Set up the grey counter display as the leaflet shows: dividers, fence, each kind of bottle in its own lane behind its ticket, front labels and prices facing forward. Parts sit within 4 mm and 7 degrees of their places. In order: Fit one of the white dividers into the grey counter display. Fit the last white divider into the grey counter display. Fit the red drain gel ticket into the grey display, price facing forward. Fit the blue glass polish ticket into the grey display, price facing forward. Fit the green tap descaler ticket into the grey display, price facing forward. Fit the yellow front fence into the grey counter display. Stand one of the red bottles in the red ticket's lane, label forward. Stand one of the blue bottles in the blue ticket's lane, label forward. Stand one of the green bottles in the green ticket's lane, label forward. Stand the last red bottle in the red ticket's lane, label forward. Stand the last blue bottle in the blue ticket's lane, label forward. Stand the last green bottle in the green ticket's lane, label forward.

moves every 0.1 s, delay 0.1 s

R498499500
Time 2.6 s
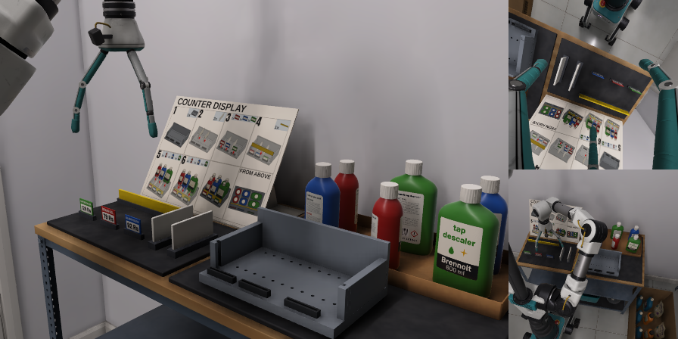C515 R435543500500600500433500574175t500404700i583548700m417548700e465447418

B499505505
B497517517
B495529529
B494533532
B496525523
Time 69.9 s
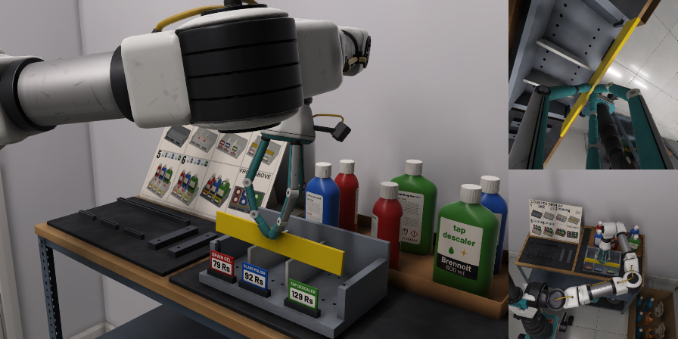C515 R505576437485597483436477426000t500489698i503502699m496502699e492506363

R498501500
hold
hold
hold
R497499499504499497500
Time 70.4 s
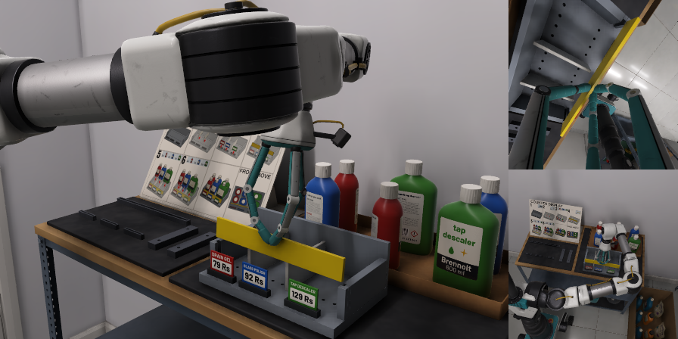C515 R505577437485597483436477426000t500489698i503502699m496502699e492507363

R496500498507498494500
R496501497506498494500
R497502498
R499504500
R499505501
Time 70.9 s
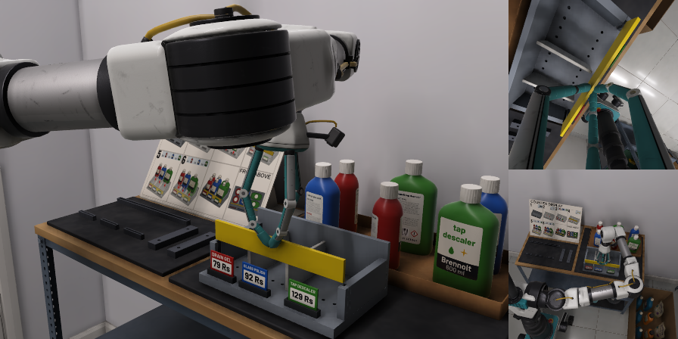C515 R504578437491599489437486424000t500489698i503502699m496502699e490508358

R499504500
R498504500
hold
hold
hold
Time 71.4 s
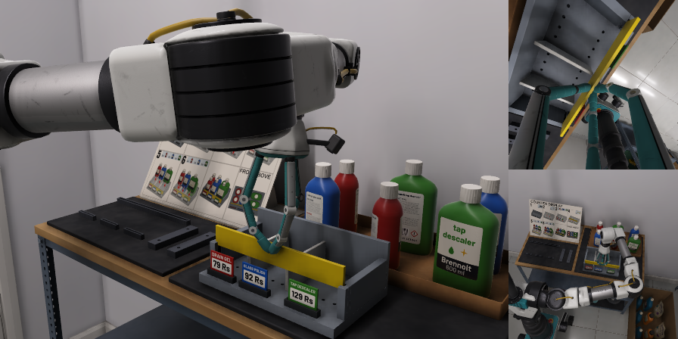C515 R504580437491599489437486424000t500489698i503502699m496502699e490509358

R499503500
R499508500501500499500
R499514500
R499517500
R498519501500500500500
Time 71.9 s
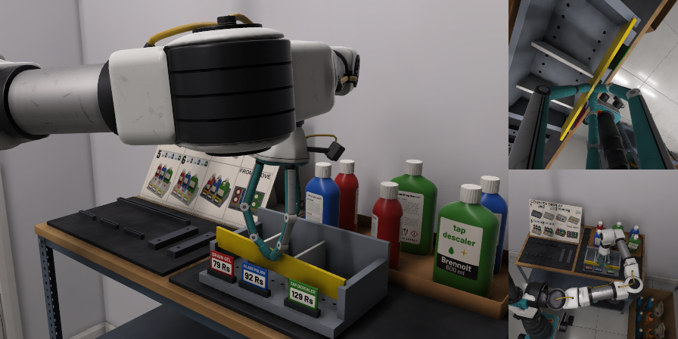C515 R505585437492599489437487424000t500489698i503502699m496502699e490510358

R498519501
R498518501t500519493m525485486
R498517500
R498515499
hold
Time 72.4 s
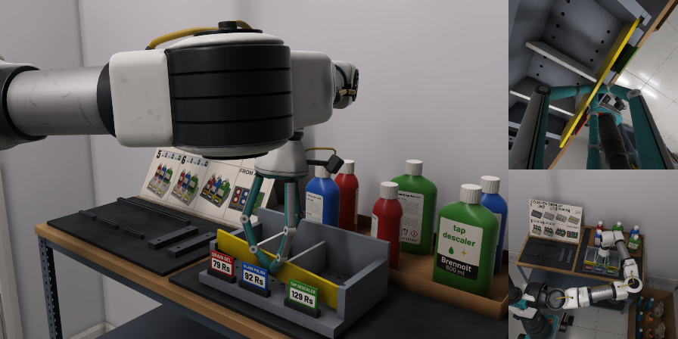C515 R505589437492599490437487424000t500492696i503504699m496504698e490511358

hold
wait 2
R498505499t500513496i479486489m519487490
R498501499t500504499i493495497m507496497
R498500499t500499500i501500500m500501500e500497499
R498499498t500499500i501500500m499500500
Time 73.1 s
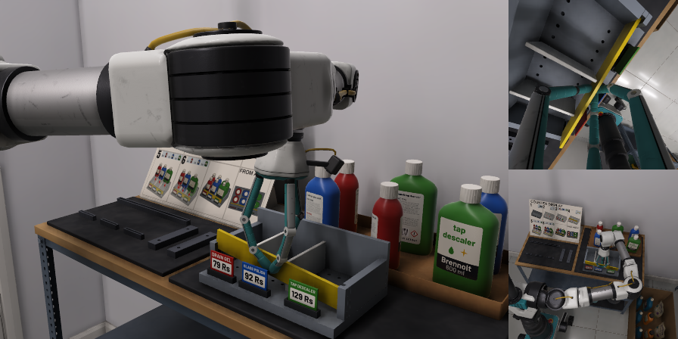C515 R505589437492599490437487424002t500491696i504505700m495505699e490511358

R498494498t500499500i501500500m499500500
R498487499t500499500i501501500m499500500
R497476501t500494500i506503499m494503499
R494469503t500489501i511505499m491504500
R486471511499500500500t500489502i510504500
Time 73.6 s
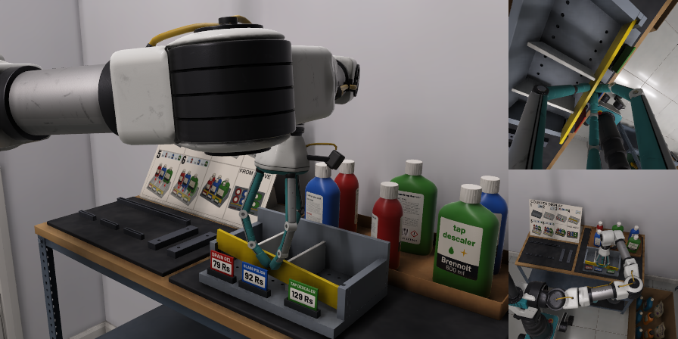C515 R505584437492599489437487424013t500485697i508507699m491507699e490509358

R476479519498501501500t500496502i506502500m495502501
R468489527498501502500t500501501i502500500
R466496529498501502500t500504500
R470499525499501502500t500503500m499500500e506494523
R476500519499501502500e504494517
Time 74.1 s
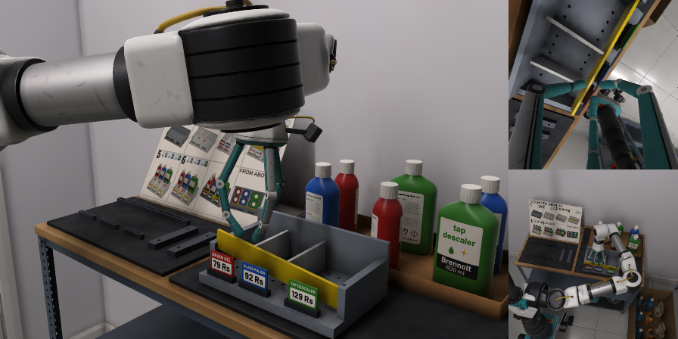C515 R494577447490599487436484425026t500480699i517510699m484510700e493505369

R485499511
hold
R498499501
hold
hold
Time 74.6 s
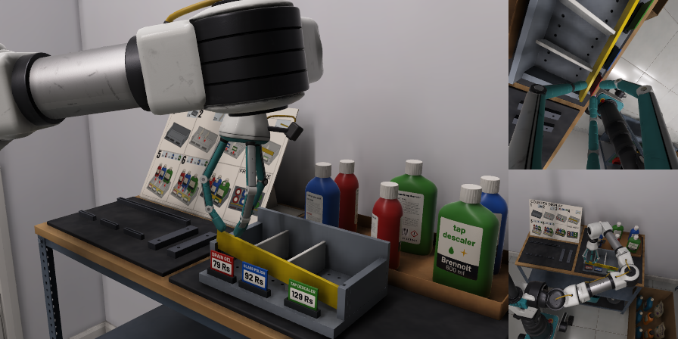C515 R489577450488598487436482425026t500481699i517510699m483510700e494504371

R499506500t500504500i496498500m504497500
R499512500
R499516500t500504500i496498500m504497500
R499514500t500504500i496497500m504498500
Rt500504500i496497500m504498500
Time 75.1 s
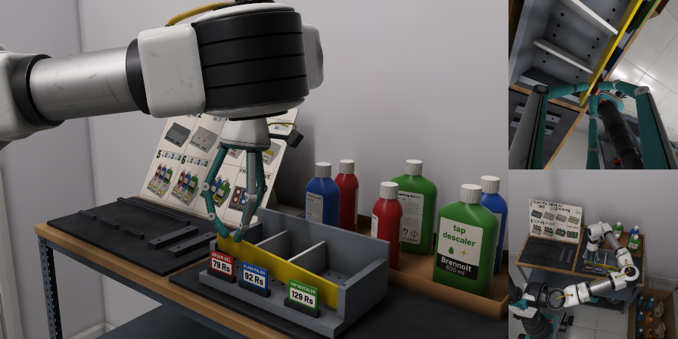C515 R489582451488598487436482425016t500485699i512508699m488507699e494506372

R498503500t500504500i496497500m504498500
Rt500500501i496498500m504498500
Rt500499500i496498500m505497500
Ri495497500m505497500
Ri495497500m505497500
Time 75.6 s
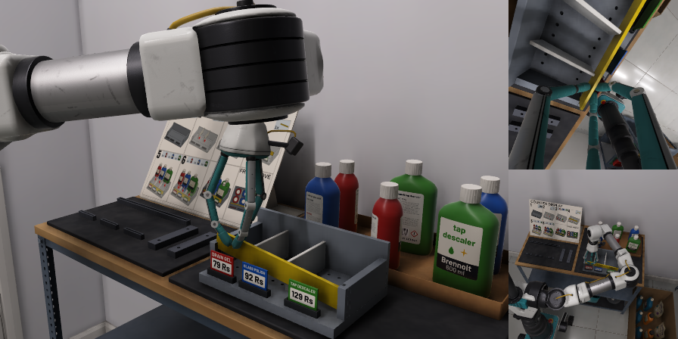C515 R489583451488598487436482425007t500487700i507505700m493504700e494506372

Rt500502500i498498499m502498499
Rt500511496i487492493m513492493
Rt500520492i476486486m525485486
Rt500526489i469482482m532481481
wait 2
R499501500
R499505500
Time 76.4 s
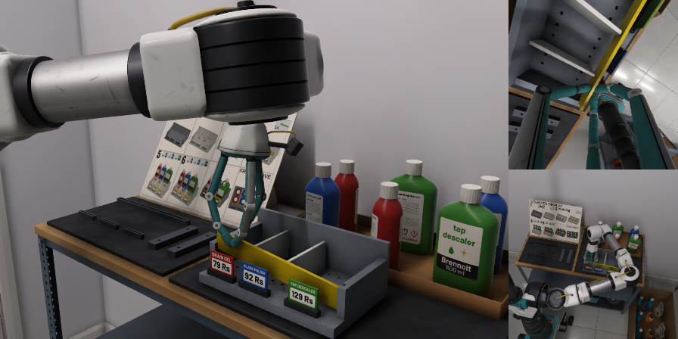C515 R489584451488598487436482425000t500490698i504503699m496503699e494506372

R499509500500501499500
R499513500
R499516500t500522491
R499519499
R499520499
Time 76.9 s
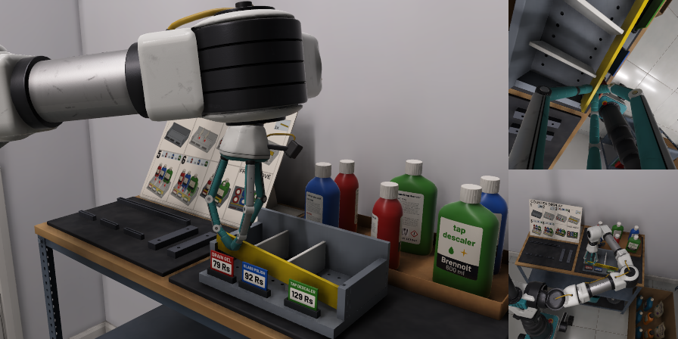C515 R489588451489599487435483426000t500492697i503505699m497504699e494507372

R499511499
R498504499
hold
hold
hold
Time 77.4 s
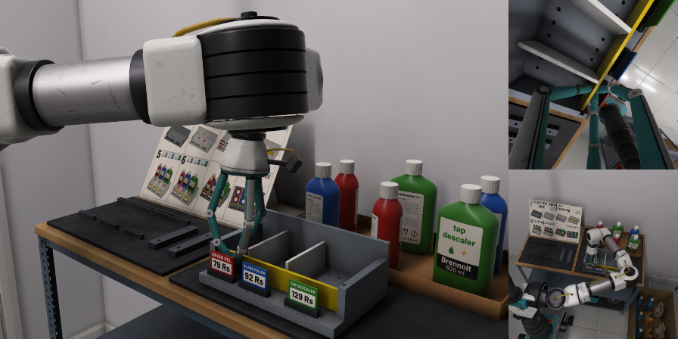C515 R489591451489598487435483426000t500492697i503505699m497504699e495508372

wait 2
R499501500
R499502500
R499502499
R499501499
hold
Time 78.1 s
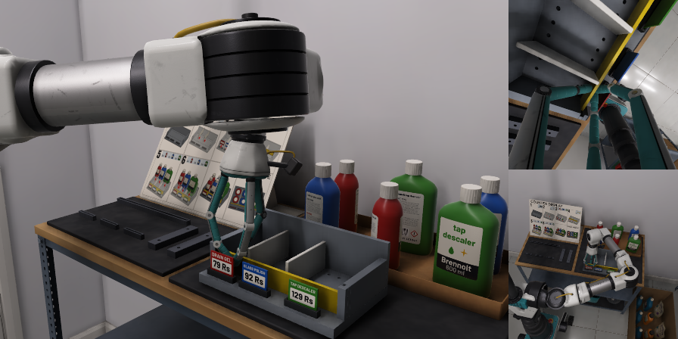C515 R489592451489598487435483426000t500492697i503505699m497504699e495509372

hold
hold
Rt500488504i510503501m491503500
Rt500484505
R499499500t500483504m491503500
Rt500494502m493503501
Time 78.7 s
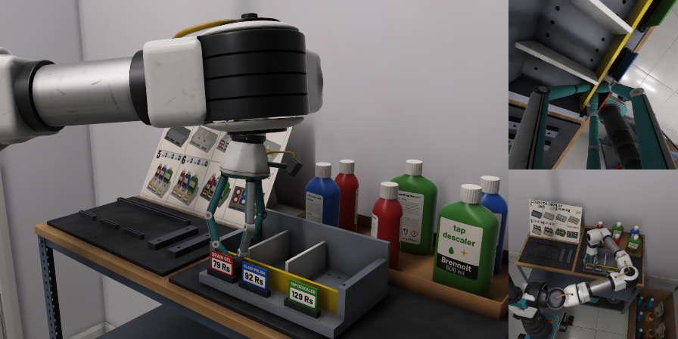C515 R489593450489598487435483426018t500479701i511506699m490506699e495509372

Rt500505499m498501500
Rt500509498
Rt500507498
hold
hold
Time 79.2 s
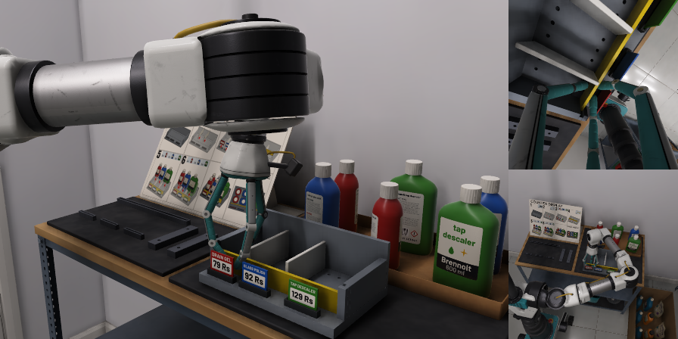C515 R489592451489598487435483426018t500484700i513507700m486508699e495509372

R498491500
R498481500500501500500
R498469499502506498500
R498462499505512496500
R498460498507519493500
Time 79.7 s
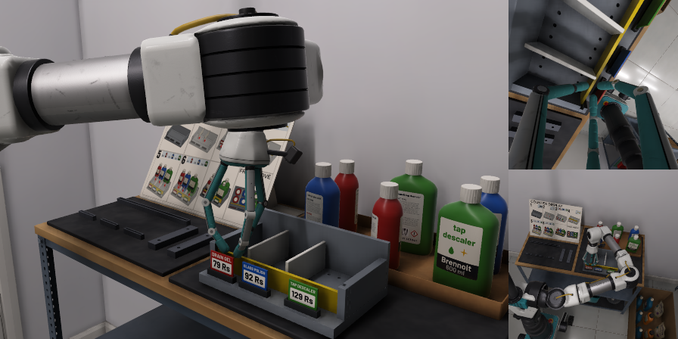C515 R489584451490599490430486430018t500484700i513507700m486508699e494507369

R497463498507522492500e491491476
R497470498506520492500
R497477499504516494500
R498486500502509496500
R498493500501504498500
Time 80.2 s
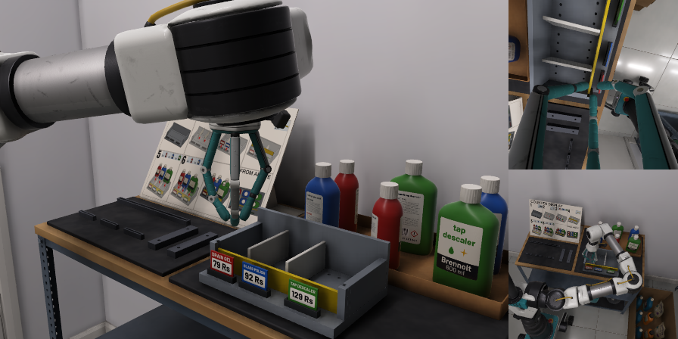C515 R489572451499600500413499451018t500484700i513507700m486508699e491504362

hold
hold
R499499500
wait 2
R498499500
B500499501
R497499501
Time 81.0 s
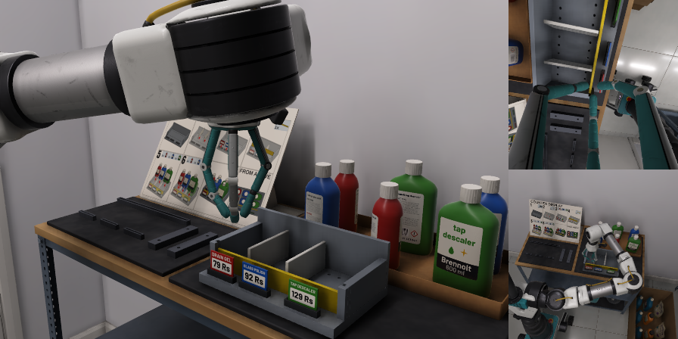C515 R489571451500600500412500452018t500484700i513507700m486508699e491504362

B500497501
R496499501500501500500 B500496502
R496499500 B500495503
R496499500 B500495503
R495498501500501500500 B499495504
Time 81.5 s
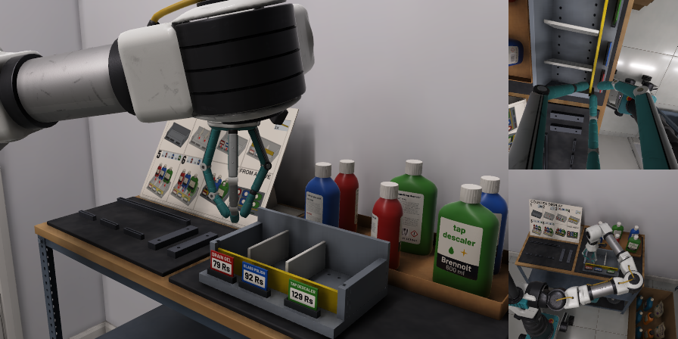C515 R490571451500600500412500452018t500484700i513507700m486508699e493504362

R494498501 B499494504
R493498501500501500500 B499493505
R493499501500501500500 B500492505
R493499501 B500491505
R492499502500502500500 B500490506
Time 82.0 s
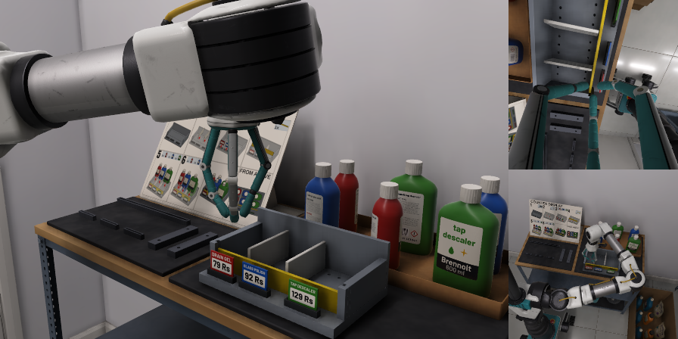C515 R489571451500600500413500451018t500484700i513507700m486508699e497503362

R492499502 B499489507
R491499502500502500500 B499489507
R491499502500502500500 B499488507
R490499502500502500500 B499488508
R490499502500502500500 B499487508
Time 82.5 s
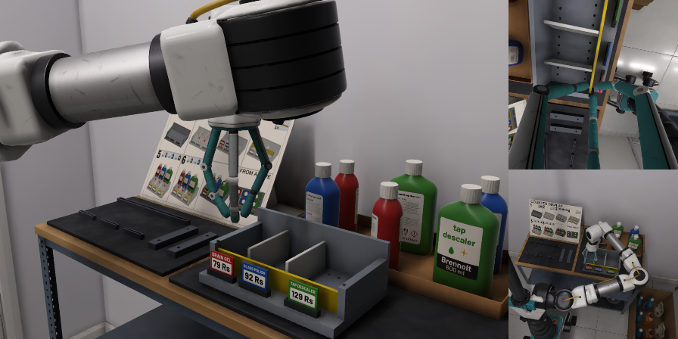C515 R490571451500600500412500452018t500484700i513507700m486508699e503503363

R490499502500502500500 B499487508
R489498502500502500500 B500486509
R489499502500502500500 B500486509
R489499502500502500500 B499485509
R489499502500502500500 B499484510
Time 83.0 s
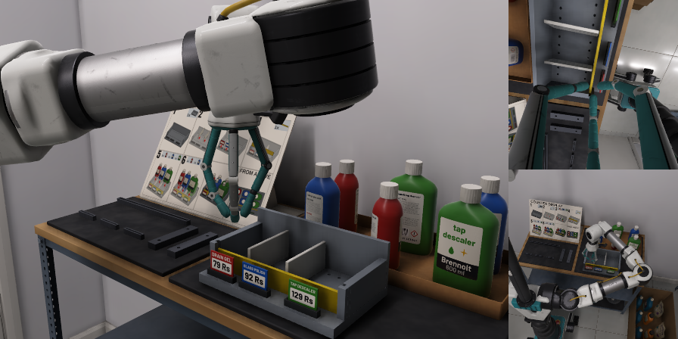C515 R490571451500600500412500452018t500484700i513507700m486508699e510502364

R488498502500503500500 B499484510
R488499503 B499484510
R488499503500503500500 B499484510
R487498503 B499483511
R487499503500503500500 B499483511
